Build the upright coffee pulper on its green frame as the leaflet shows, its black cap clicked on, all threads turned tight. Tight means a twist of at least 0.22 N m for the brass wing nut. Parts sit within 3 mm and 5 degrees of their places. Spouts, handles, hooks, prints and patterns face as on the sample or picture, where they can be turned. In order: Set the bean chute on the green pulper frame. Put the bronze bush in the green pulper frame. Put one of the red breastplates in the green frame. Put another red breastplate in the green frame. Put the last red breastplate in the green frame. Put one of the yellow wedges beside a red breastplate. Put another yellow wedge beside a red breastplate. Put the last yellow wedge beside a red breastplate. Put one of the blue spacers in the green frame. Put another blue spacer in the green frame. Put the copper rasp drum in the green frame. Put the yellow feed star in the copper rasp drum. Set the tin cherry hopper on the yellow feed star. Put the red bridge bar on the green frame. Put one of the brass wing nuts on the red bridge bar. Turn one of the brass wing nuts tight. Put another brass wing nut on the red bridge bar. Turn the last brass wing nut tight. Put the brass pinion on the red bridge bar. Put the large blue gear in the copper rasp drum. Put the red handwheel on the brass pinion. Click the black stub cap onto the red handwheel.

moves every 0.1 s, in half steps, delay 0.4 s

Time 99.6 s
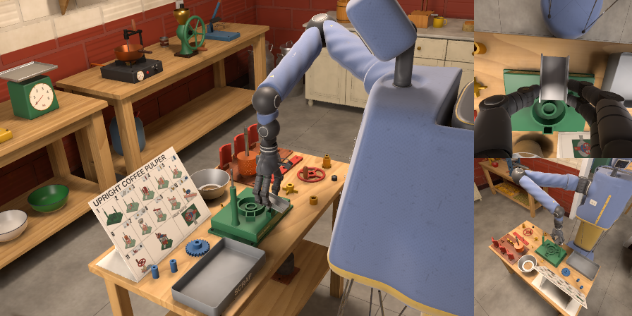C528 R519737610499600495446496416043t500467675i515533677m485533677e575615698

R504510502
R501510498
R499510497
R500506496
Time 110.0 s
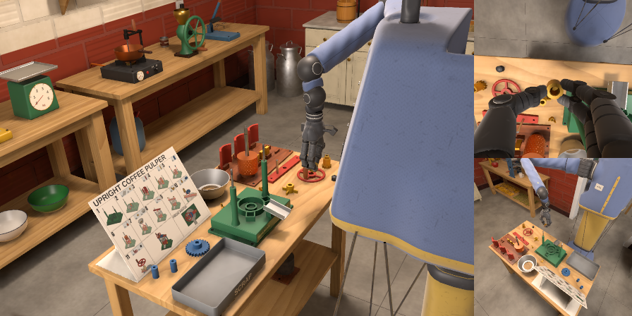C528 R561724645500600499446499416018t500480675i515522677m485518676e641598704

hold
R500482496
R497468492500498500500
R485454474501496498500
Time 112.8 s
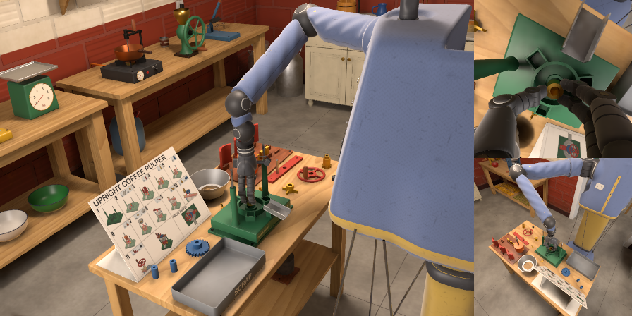C528 R501744624503600496482497402018t500480675i515522677m485518676e562604695

hold
hold
R503496497
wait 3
R501498498
R501500498
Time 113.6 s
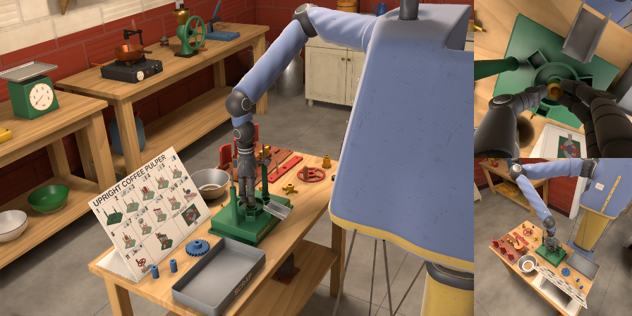C528 R501744624503600496482497402018t500480675i515522677m485518677e563604695

hold
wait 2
R500500496
R499502493
R499504493
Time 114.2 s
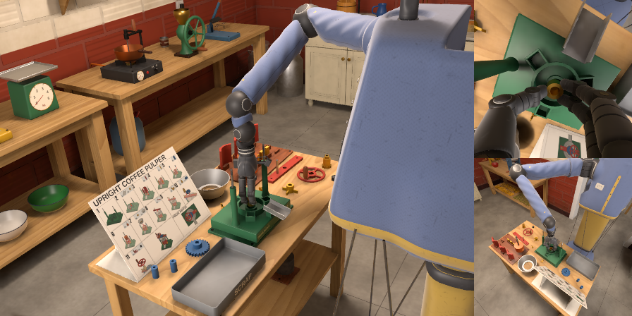C528 R501745624503600496482497402018t500480675i515522677m485518677e563604695

R500504496500498500500
R501502498500494500500
R499502497500488500500
R499502497500484500500
R499504497500482500500
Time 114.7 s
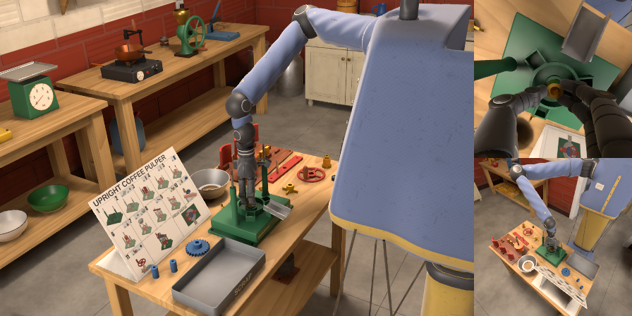C528 R501746623503600496482497402018t500480675i515522677m485518677e562605694

R499506497500482500500
R499508497502480501500
R499510497502480501500
R499512497500482500500
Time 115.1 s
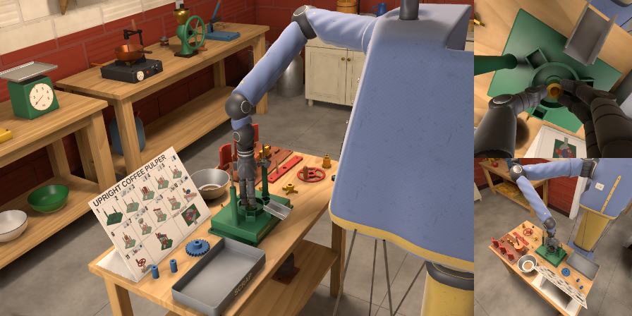C528 R501747623503600496489497401018t500480675i515522677m485518677e561605694

R499512497500482500500
R501512498500482500500e495502498
R502512496500488500500
Rt500532484i500468485
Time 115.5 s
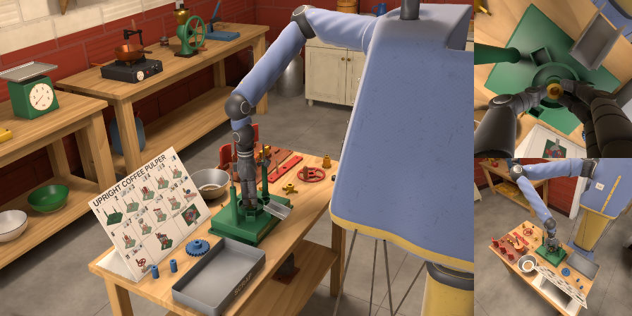C528 R501747623503600497503497400018t500480675i515522677m485518676e560605694

hold
hold
R503504499t500517493i500483494m500488496
R503498499t500501500i500499500m500499500
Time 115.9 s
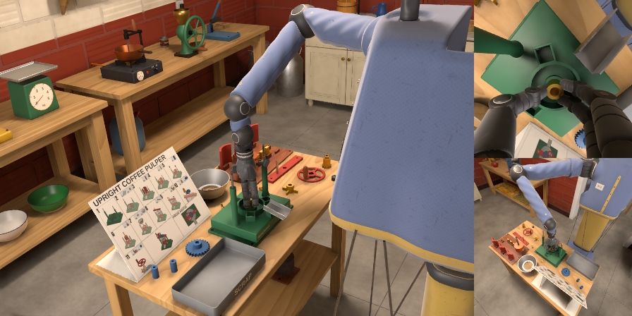C528 R500748623504600497514496401017t500480675i515521677m485518676e559604693

Rt500499500i500501500m500501500
R503498497t500497500i500502500m500502500
hold
R502494496
R501482498
R501468498502500501500t500501502i500498501m500502501
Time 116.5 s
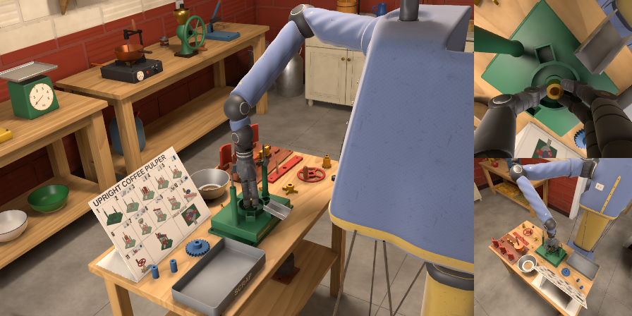C528 R500747623504600497514496401020t500479675i515523677m485519677e559604693

R502468501507500503500i500497501
R500474504513500506500t500502501i500497501
R501486507519498506500t500505498i500496499m500496499
R500496509524498506500t500519492i500486495m500484495
